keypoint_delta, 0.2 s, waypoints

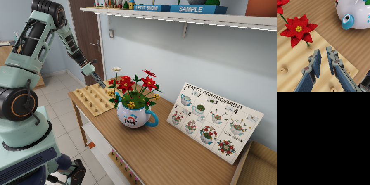R -250 485 855, 58 81 -4, 17 -17 -97, 17. Base. Camera 666, 2 53 84, 100 -4 0

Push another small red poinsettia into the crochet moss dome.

R514547516512486530515494530 B500500500
